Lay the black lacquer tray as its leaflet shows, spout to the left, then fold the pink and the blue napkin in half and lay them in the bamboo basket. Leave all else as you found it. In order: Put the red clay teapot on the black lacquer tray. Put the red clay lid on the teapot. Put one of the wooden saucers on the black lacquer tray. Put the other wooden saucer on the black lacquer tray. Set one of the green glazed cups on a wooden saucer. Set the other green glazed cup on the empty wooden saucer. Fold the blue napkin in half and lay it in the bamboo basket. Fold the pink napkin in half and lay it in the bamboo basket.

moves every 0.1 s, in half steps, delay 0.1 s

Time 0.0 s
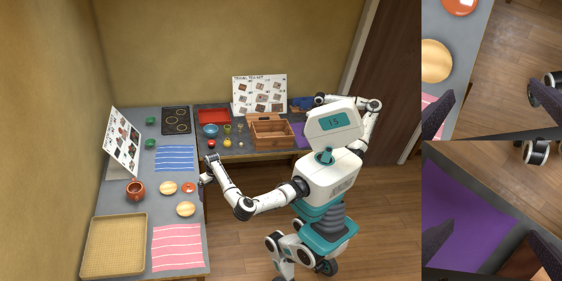C541 R663830656500600500417500445128e729756621 L499833523500600500584499555128e533775457

hold
R500496500 L500496500
R500484500e500484500 L500484500e500484500
R500468500e500468500 L500468500e500468500
R500456500e500458500 L500456500e500458500
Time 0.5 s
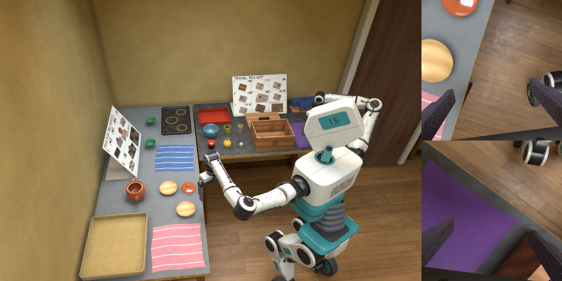C541 R663828656500600500417500445128e729755621 L499830523501600500584499555128e533774457

R500448500e499454497 L500448500e502454501
R500452500e498456499 L500452500e502456501
R500460500e500460500 L500460500e500460500
R500462500e500460500 L500462500e500460500
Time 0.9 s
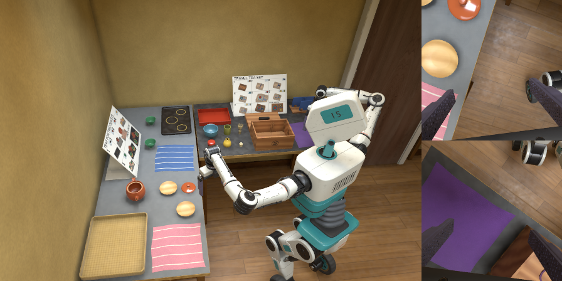C541 R663817656500600500417500445128e729746621 L499820523500600500584499555128e533764457

R500460500e500460500 L500462500e500460500
R500460500e500460500 L500460500e500460500
R500462500e500462500 L500460500e500462500
R500464500e500464500 L500462500e500464500
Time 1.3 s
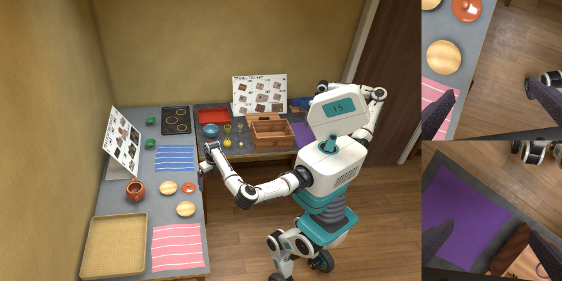C541 R663808656500600500417500445128e729737621 L499811523500600500584499555128e533755457

R500468500e501466503 L500470500e498466499
R500480500e501470503 L500482500e498472499
hold
hold
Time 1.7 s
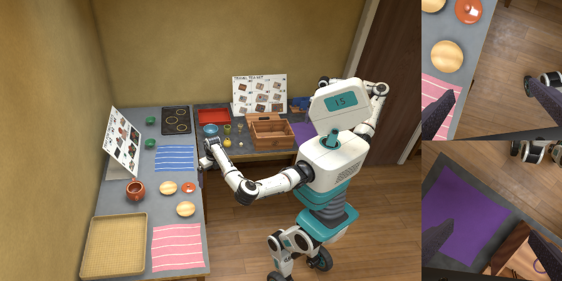C541 R663803656500600500417500445128e729729621 L499806523500600500584499555128e533748457

hold
hold
hold
B502500504
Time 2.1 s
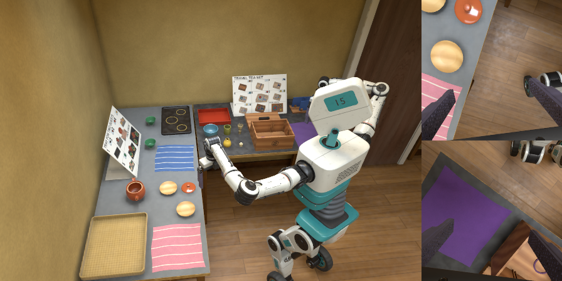C541 R663803656500600500417500445128e729729621 L499806523500600500584499555128e533748457

B509500517
B518501535
R495502502 L497500501 B525501549
L497502498 B527501554
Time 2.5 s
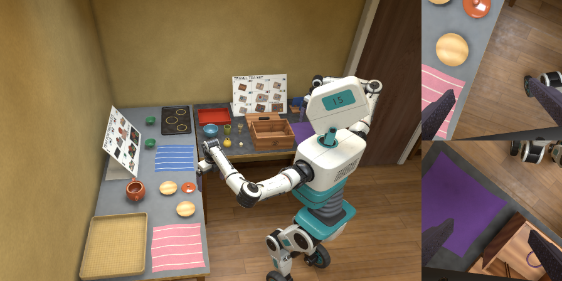C541 R650803660500600500421500439128e722729628 L496806516500600500579500561128e535748454

B524501548
B517501534
R503498499 B507500515
R504498500 L503498502 B504500507
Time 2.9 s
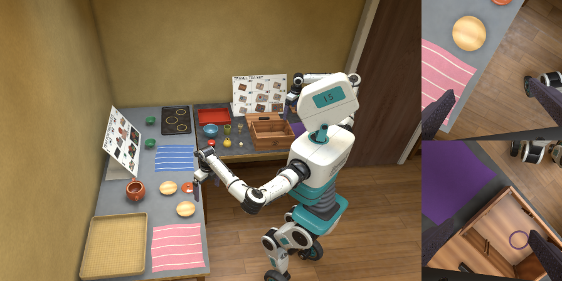C541 R627803666501600500429500429128e700729645 L492806504500600501571499570128e539748446

B508500511
L499500502 B515500522
R495502502 B522501532
L498500499 B529501541
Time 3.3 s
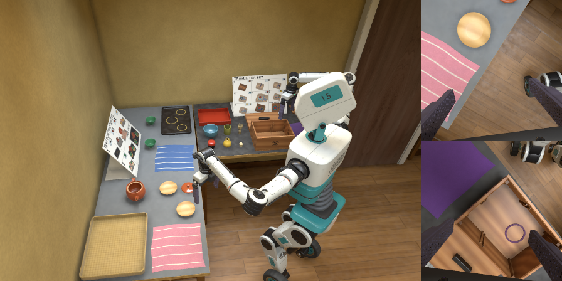C541 R618803669500600500433500426128e693729650 L491806500500600501568499573128e540748445

L499500497 B535502549
R497500501 B540502556
B545502562
B548503568
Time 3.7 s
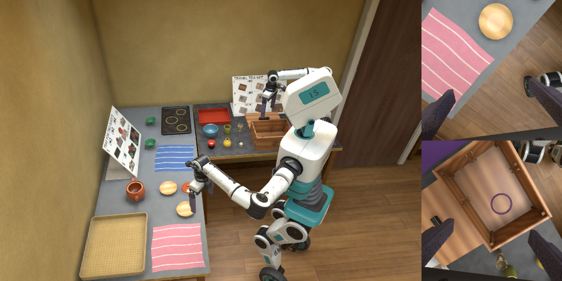C541 R585803673500600500445500417128e664729665 L486806487500600501556499583128e543748440

L501500498 B551504573
R498500499 B554504576
B556504579
R498500499 B557504581
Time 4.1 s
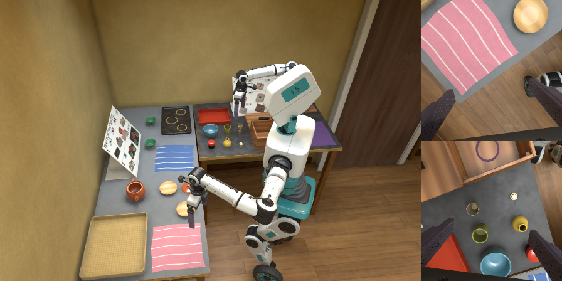C541 R537803671500600500465500406128e618729681 L482806468500600501536499593128e548748435

B557504581
B557504580
B555504578
B553504575
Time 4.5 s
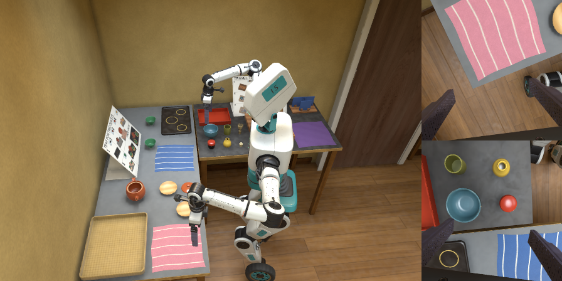C541 R487803657500600500489500401128e562729686 L483806446500600501512499599128e555748430

B550503571
B547503567
L500500500 B543503561
B538502554
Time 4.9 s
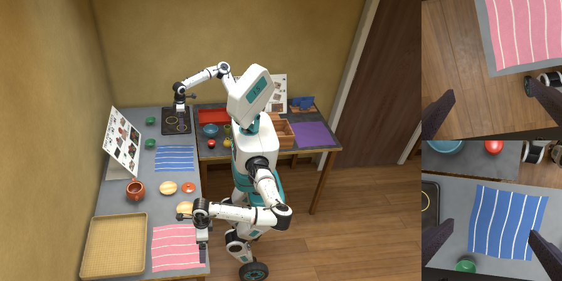C541 R447803635500600500510500401128e514729678 L488806428500600501491499600128e562748428

R502500501 B532501546
B526501537
B520501529
L500500500 B514500520
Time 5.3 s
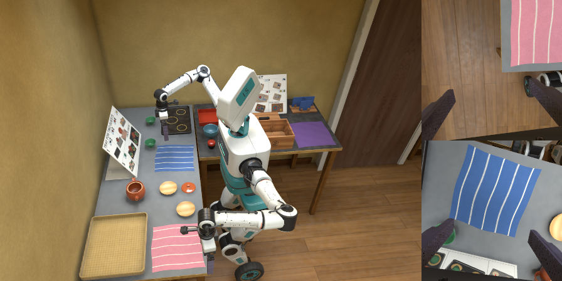C541 R424803615500600500524500403128e479729666 L494806416500600501477499597128e568748426

R502498501 L499500502 B508500511
R503500504
hold
hold
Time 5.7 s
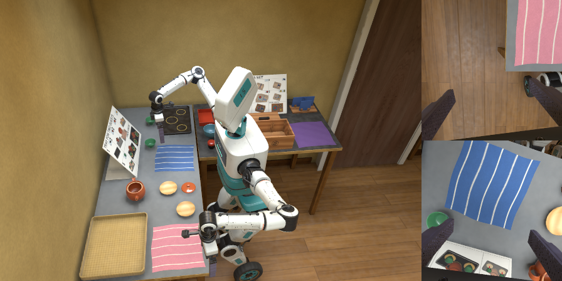C541 R421803613500600500526500403128e475729664 L494806415500600501475499597128e568748426

hold
L498500499
hold
hold
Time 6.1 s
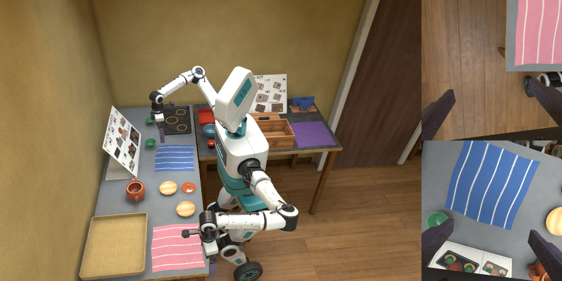C541 R421803613500600500526500403128e475729665 L494806415500600501475499597128e568748426

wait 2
R497502501497498501500
R493504501495494504500e507504508
R490506501493492508500
R487506502491490508500e514504515
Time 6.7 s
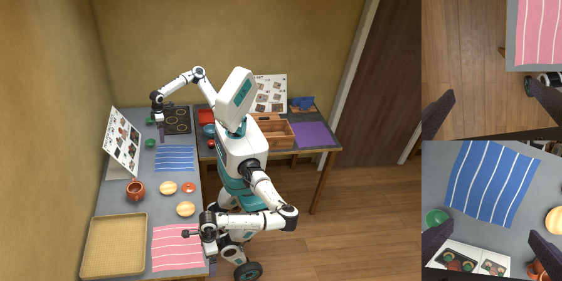C541 R420804613498600498529498404128e476730666 L494806415500600501475499597128e568748426

R486508501487486511500e520504518
R482508499486482513500e521510523
R479510497486480517500e522516526
R477510496484478521500e525520528
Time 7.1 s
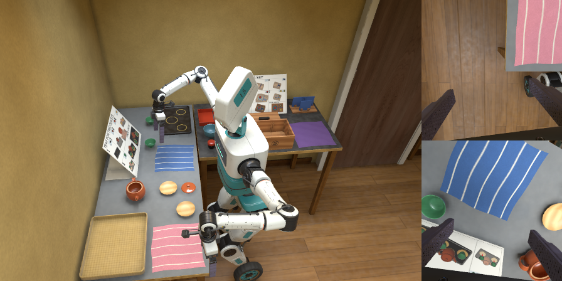C541 R417805613490599487540492409128e480731670 L494806415500600501475499597128e568748426

R475510491482476524500e528524532
R474508485480472528500e528530532
R474506481478470531500e530534533
R474502474478468536500e531542536
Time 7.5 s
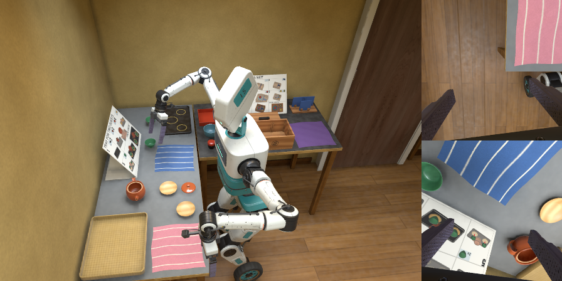C541 R411808610474591467561490422128e487739678 L494806415500600501475499597128e568748426

R475498463479466541500e525546533
R477492455479464546500e523550529
R480484445478464552500e523560529
R483472436477464558500e519568527
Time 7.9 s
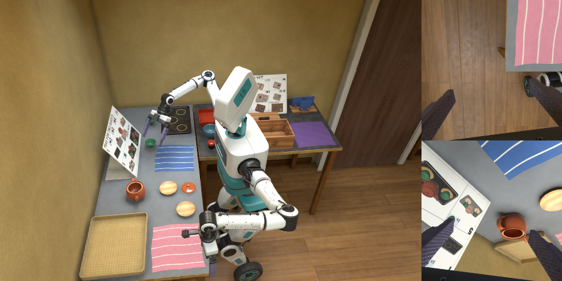C541 R406806602460575448580501439128e491746683 L494806415500600501475499597128e568748426

R487460426476466562500e510568519
R486446423478470568500e500568512
R479430431481478574500e495572509
R469420453484490574500e489564503
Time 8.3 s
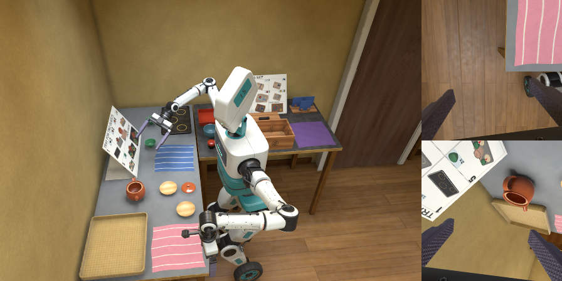C541 R402795585444536425582539458128e493765688 L494806415500600501475499597128e568748426

R464422475486500566500
R468430491490502554500
R478432494490500550500e489532496
R492432491491498548500e489530496
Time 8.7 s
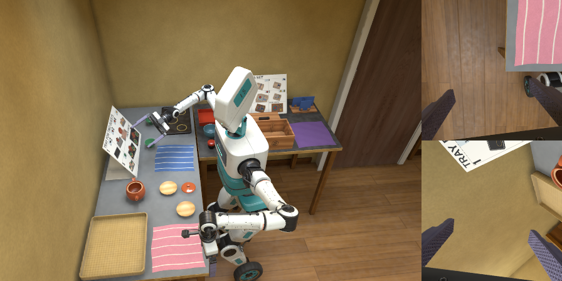C541 R396780581436506423561565455128e491773687 L494806415500600501475499597128e568748426

R504436484491494548500e488528493
R520438477491488548500e484530491
R538434469492482551500e484532491
R557434461493476553500e477534485
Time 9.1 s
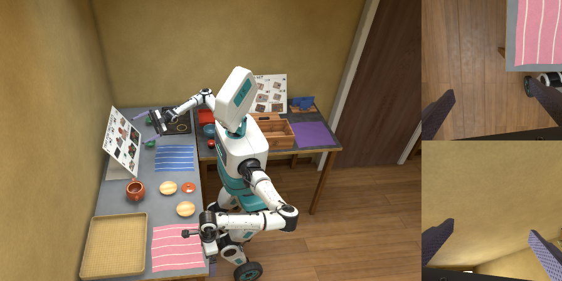C541 R398766577444479420537580453128e488779686 L494806415500600501475499597128e568748426

R576432451492470555500
R597434442495466557500
R613448437499460559500
R626470435503456559500
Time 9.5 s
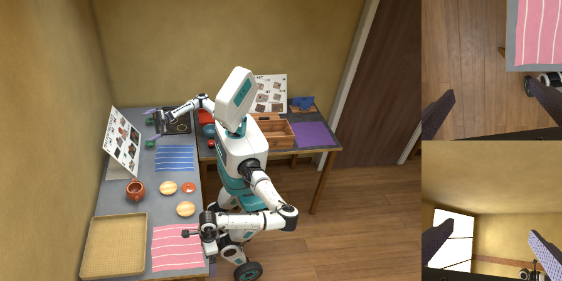C541 R416751566477458412511589455128e482786682 L494806415500600501475499597128e568748426

R629498437511454559500
R629524442519452556500
R622548450524452555500e443488459
R609570458530456553500
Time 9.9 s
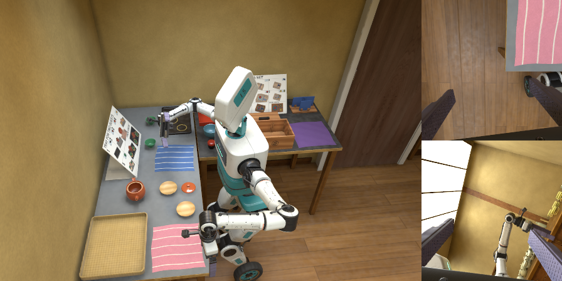C541 R444753552526468409486592464128e471790674 L494806415500600500475499597128e568748426

R591586469537458553500
R573600481541462553500
R550608493544468552500
R528610504548472550500e462458465
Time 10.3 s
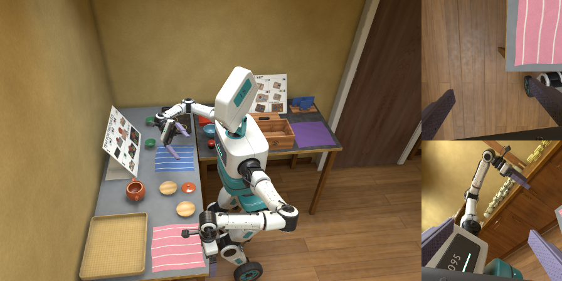C541 R464775546559516421454587484128e458784664 L494806415500600500475499597128e568748426

R504606514550476549500e463454461
R485598523550482546500e469452464
R467588530548488545500
R453574538548492545500
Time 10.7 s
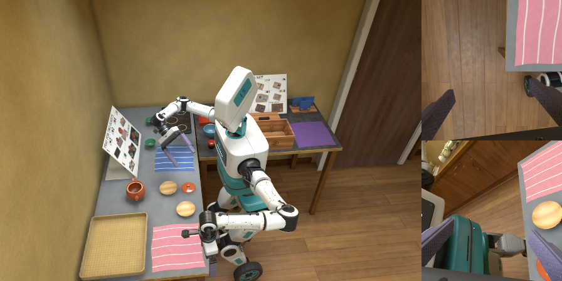C541 R462795550557557441431572502128e452776658 L494806415500600501475499597128e568748426

R442560541546494544500
R438546541544498541500
R435532542538502538500e490454474
R435518542535502536500
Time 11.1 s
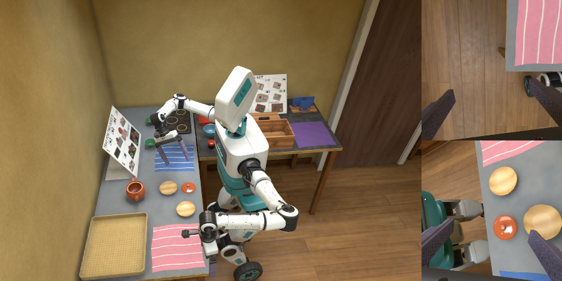C541 R450807559536587468412543520128e448767651 L494806415500600501475499597128e568748426

R438508541532504532500
R443502537529506530500
R450498532524506527500
R458492527520504522500
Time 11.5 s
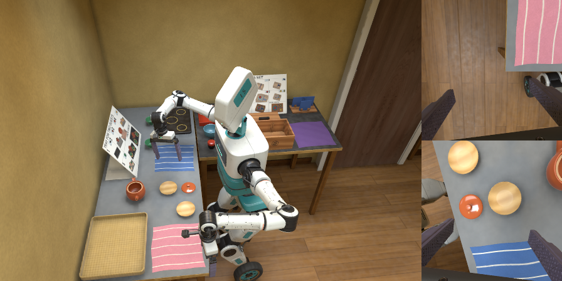C541 R437808567513598488406516530128e447759646 L494806415500600501475499597128e568748426

R465492522515504518500
R474492518511504513500
R484494512508502509500
R493498505
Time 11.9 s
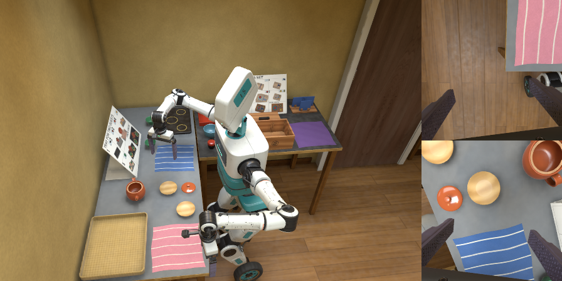C541 R430807572501600499406501534128e447755644 L494806415500600501475499597128e568748426

R497500501
hold
hold
R484508488497522501500e498496495
R466520474496546503500
